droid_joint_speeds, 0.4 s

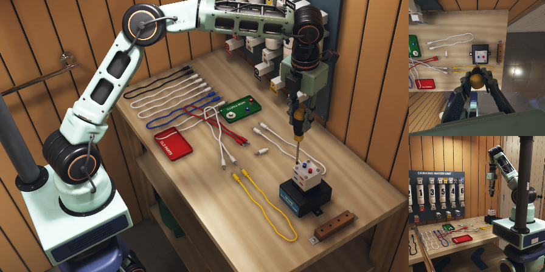R joints -9 41 -48 70 30 82 130, 577 -179 1172, 0 1 -100, 24 -97 -1, 28. Torso joints 444. Base. Camera -28 -877 2037, 30 64 -70, 86 -50 -9

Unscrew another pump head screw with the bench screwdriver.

[0.00, 0.01, 0.01, 0.05, 0.01, -0.05, -0.02, 1.00, 0.000, 0.000, 0.000, 0.000]
